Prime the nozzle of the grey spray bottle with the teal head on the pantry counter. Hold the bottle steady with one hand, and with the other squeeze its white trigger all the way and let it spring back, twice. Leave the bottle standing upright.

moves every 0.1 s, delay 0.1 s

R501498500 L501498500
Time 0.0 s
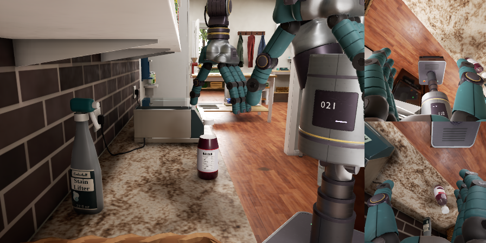C512 R533544528500600500572500431202t500381732i537616735m500616735r463616735e558356570 L561521388501600500429501571201t500620732i537383734m500383734r463383734e644374433

Ri500504499r500504499
Ri500517493r500517493
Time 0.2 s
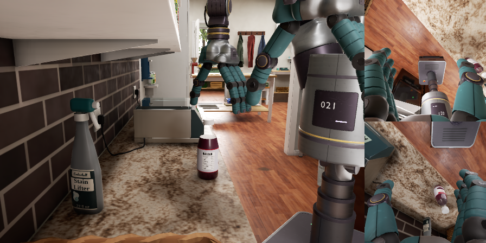C512 R533544528501600500572500431202t500381732i537616735m500616735r463616735e558356570 L560521388501600500429501571201t500620732i537383734m500383734r463383734e644374433

Ri500528487r500528487 L502499501
Ri500537478r500537478
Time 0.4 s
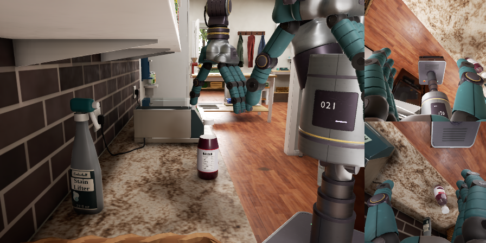C512 R533544528501600500572500431202t500381732i537626731m500616735r463626731e558356570 L560521388501600500429501571201t500620732i537383734m500383734r463383734e644374433

Ri500527482r500527482
Ri500520485r500520485
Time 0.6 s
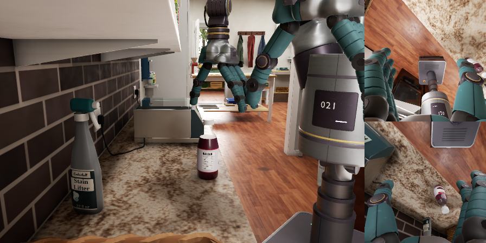C512 R533544528501600500572500431202t500381732i537649718m500616735r463649718e558356570 L561521388501600500429501571201t500620732i537383734m500383734r463383734e644374433

Ri500511491r500511491
hold
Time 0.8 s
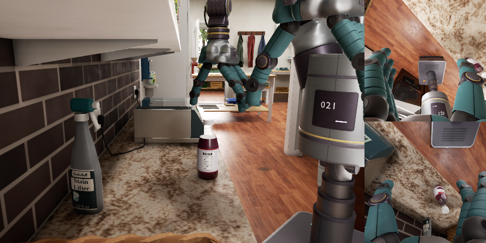C512 R533544528501600500572500431202t500380732i537661709m500616735r463661709e558356570 L561521388501600500429501571201t500620732i537383734m500383734r463383734e644374433

Rt500501500 Lt500499500i500501500m500501500r500501500
R502500500500501500500t500505500m500495500 L501499500t500495500i500505500m500505500r500505500
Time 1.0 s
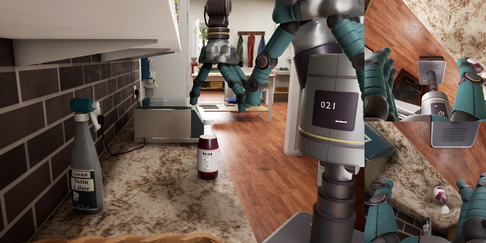C512 R533544528501600500572500431202t500380732i537662709m500616735r463662709e558356570 L561521388501600500429501571201t500620732i537383734m500383734r463383734e644374433

R503502498499503499500 L500499500500500501500i500505500m500505500r500505500
R504506495498507498500t500504500 L498500501499501502500t500495500i500505500m500505500r500505500
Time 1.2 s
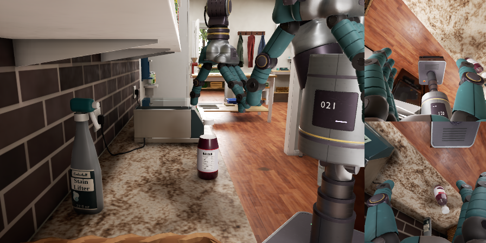C512 R533544527501600500571499430202t500383732i537661710m500613735r463661710e557356570 L560521388501600500429501571201t500616732i537387735m500387735r463387735e644374433

R505510493497511496500t500504500m500496500 L495502503499501502500t500496500i500505500m500505500r500505500
R507512491495513494500m500496500 L492503504499502503500i500505500m500505500r500505500
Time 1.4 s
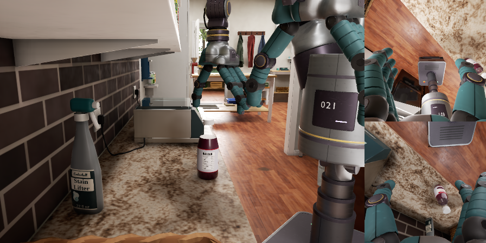C512 R534546526503600498566497425197t500386732i537661710m500611735r463661710e556357569 L560522389499600499430500571196t500614732i537389735m500389735r463389735e644374433

R507512489494515493500t500504500m500496500 L489504504498502504500t500497500i500504500m500504500r500504500
R508510489493516493500m500496500 L488505505498502505500t500497500i500504500m500504500r500504500
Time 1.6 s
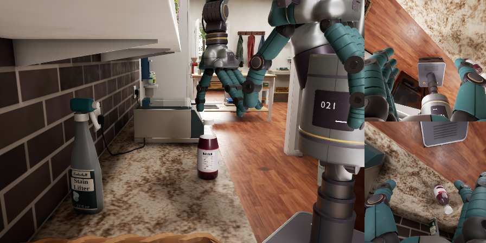C512 R535549524507600494557491419191t500388732i537661710m500608735r463661710e552360570 L557523389497600498431499572190t500612732i537393735m500393735r463393735e643374433

R508508488492516493500t500503500m500496500 L486507506498503506500t500497500i500504500m500504500r500504500
R508507488491515493500t500508499m500496499 L483509506497504507500t500492500i500504500m500504500r500504500
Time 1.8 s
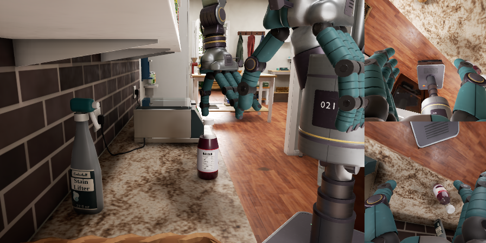C512 R537551521511599489546485412187t500390732i537661710m500605735r463661710e549363572 L554525390494600497432498574186t500610732i537396735m500396735r463396735e643374434

R508506488491515492500t500509499m500496499 L479510507497504508500t500496500i500504500m500504500r500504500
R508503488491514492500t500509500m500496500 L476511509497504509500t500492500i500504500m500504500r500504500
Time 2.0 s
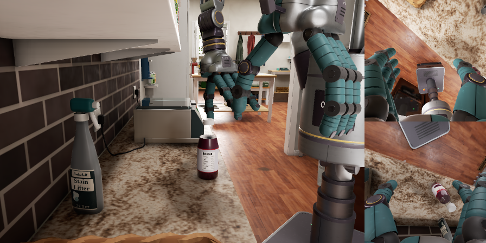C512 R539553518515597482534478409179t500395732i537661710m500602735r463661710e545366576 L549527391488599495435496576179t500606732i537398735m500398735r463398735e642374434

R508501488491514492500t500501500m500495500 L474513509496505510500t500498500i500504500m500504500r500504500
R508500487490514491500t500504500m500495500 L473514509496506511500t500493500i500504500m500504500r500504500
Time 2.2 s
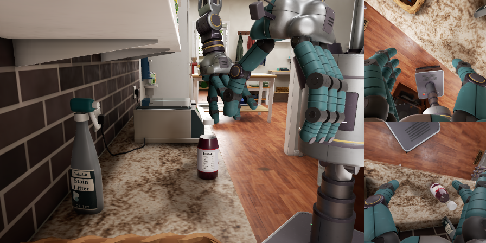C512 R540554515518595475523471407172t500399732i537661710m500600735r463661710e542370582 L543530393482598493438494578173t500602733i537401735m500401735r463401735e641375434

R507499487489515491500t500501500m500495500 L473515510496506511500t500498499i500504499m500504499r500504499
R505498488489514491500t500507500m500495500 L472514509496505512500t500493500i500504500m500504500r500504500
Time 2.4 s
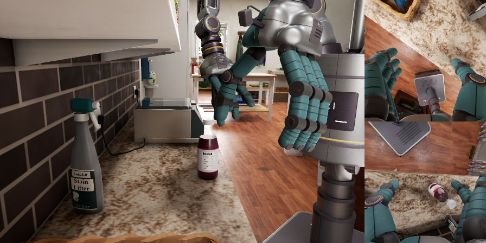C512 R542554512521592467510464407168t500400732i537661710m500596735r463661710e539374588 L537534395475596491442492581168t500600733i537403735m500403735r463403735e639377434

R505496488489514491500t500503500m500495500 L472515510496505512500t500493500i500504500m500504500r500504500
R504494487489514491500t500507500m500495500 L472515509497506511500t500491500i500505500m500505500r500505500
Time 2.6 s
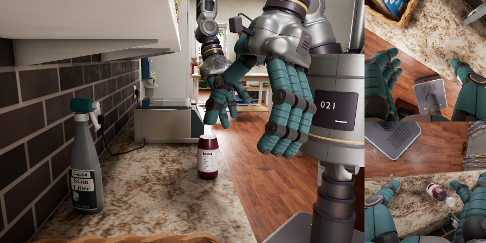C512 R543554509523588459498458409163t500403732i537661710m500594735r463661710e537379597 L530538397467594490446490584163t500597732i537406735m500406735r463406735e637379434

R504494487489513491500t500507500m500495500 L472515509497506511500i500505500m500505500r500505500
R503493487489513490500t500509500m500495500 L472515509496506512500t500493500i500505500m500505500r500505500
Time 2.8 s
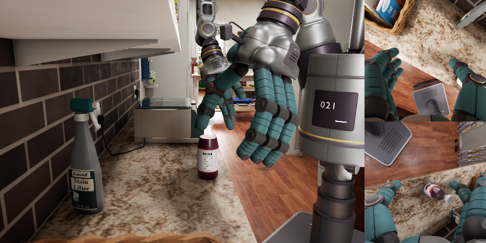C512 R543553505524584451485453413157t500406732i537661710m500591734r463661710e535384605 L523541399460591489451488586155t500592732i537409735m500409735r463409735e634382433

R501491487488513490500m500495500 L472516510496506512500i500505500m500505500r500505500
R500490488488513490500t500507500m500495500 L473515510497506511500t500494500i500505500m500505500r500505500
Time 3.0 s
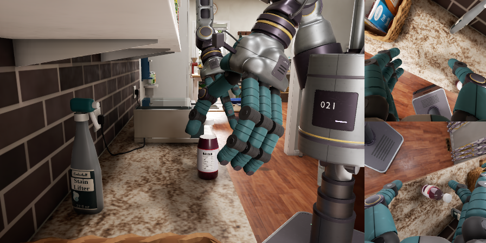C512 R544551502525578443473449418149t500411732i537661710m500588734r463661710e534391614 L516545401452587489456487589149t500589732i537411735m500411735r463411735e631385433

R500490488488513490500t500505500m500495500 L473515509497506511500t500495500i500505500m500505500r500505500
R499489487488513490500t500507499m500494500 L473515509496506512500t500493499i500505500m500505500r500505500
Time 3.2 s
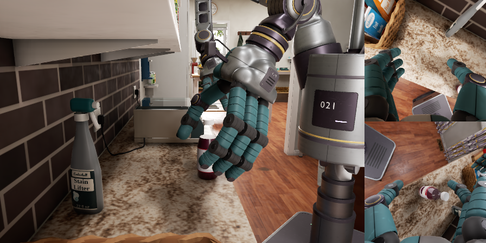C512 R543549499524572435462446425143t500414732i537661710m500585734r463661710e534398623 L509549403446583489462486591143t500586732i537414735m500414735r463414735e628390431

R497489487488513490500m500494500 L473516509496506513500i500506500m500506500r500506500e483530494
R495488487488513490500t500507500m500494500 L473516509497506512500t500494500i500505500m500505500r500505500e484533493
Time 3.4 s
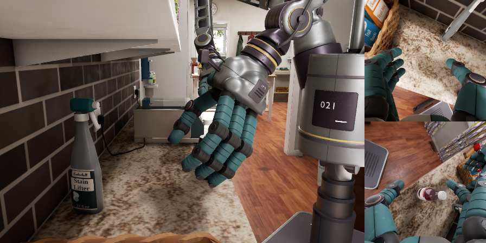C512 R543547496523565428451444433136t500417732i537661710m500582734r463661710e534406632 L503553405438578490467486594137t500583732i537417735m500417734r463417734e625395430

R493488487489513490500t500500501m500494500 L473515509497506512500t500495500i500505500m500505500r500505500e486535491
R492488486489512490500t500505500m500494500 L474515509497506512500t500494500i500505500m500505500r500505500e487537491
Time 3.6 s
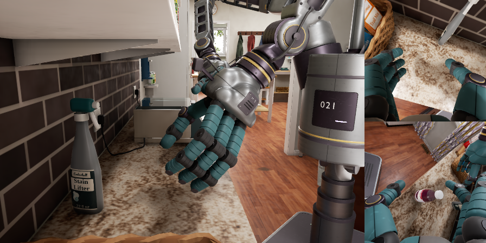C512 R541544493521558421440444443130t500420732i537661710m500578734r463661710e535415640 L496556407432573491473486595131t500580732i537420734m500420734r463420734e622401429

R491488486488512490500t500501500m500494500 L475514509497506512500t500495500i500506500m500506500r500506500
R489489486488512489500t500507499m500494500 L476514510497506512500t500494500i500505500m500505500r500505500
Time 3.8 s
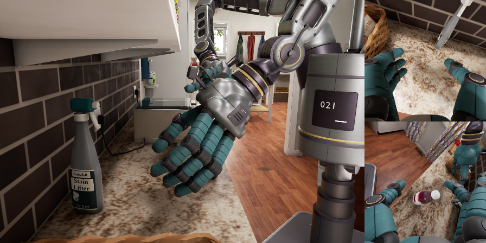C512 R539542490518551416431446452125t500421732i537661710m500575734r463661710e537423646 L490560409426567493479486597125t500577732i537423734m500423734r463423734e619408427

R487489486489512489500t500498500i500503497m500499500r500503497 L476512509497506513500t500495500i500505500m500505500r500505500
R485489485490512489500t500505500i500501499m500489500r500501499 L477512508497506512500t500494500i500505500m500505500r500505500
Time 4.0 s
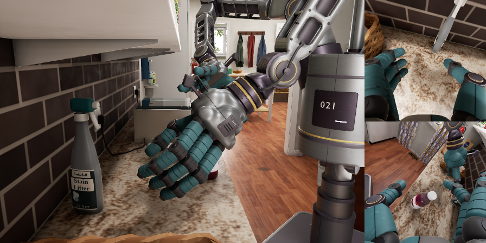C512 R536539486515543411423449462120t500423732i537661710m500571734r463661710e539434652 L484563411420560495485487598119t500574732i537426734m500426734r463426734e617416425

R482490484490512490500t500500501i500503497m500497500r500503497 L478512509497506512500t500495500i500505500m500505500r500505500
R480491483489512489500t500506500i500504496m500495500r500504496 L479511508497506512500t500496500i500505500m500505500r500505500e494546494
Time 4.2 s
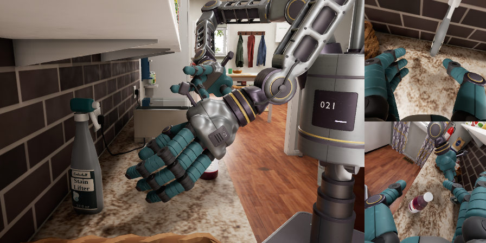C512 R532537483510537408416454472116t500424732i537660711m500568734r463660711e541443655 L478565413416553498491489599113t500571732i537429734m500429734r463429734e616425423

R477492482489512489500t500510500m500496500 L480510509497506512500t500496500i500506500m500506500r500506500e494547496
R473494480490512489500t500511500m500495500 L482508508497506512500t500495500i500505500m500505500r500505500e495547497
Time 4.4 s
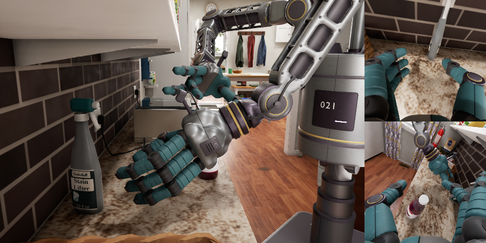C512 R527535479505530405410460483112t500426732i537660711m500566734r463660711e542454658 L473568415411546501496490599108t500569732i537432734m500432734r463432734e615434422

R470495479491512489500t500511500m500495500 L483507508498506512500i500505500m500505500r500505500e496547499
R468498477491511489500t500505500m500495500 L485506506498505511500t500495500i500505500m500505500r500505500
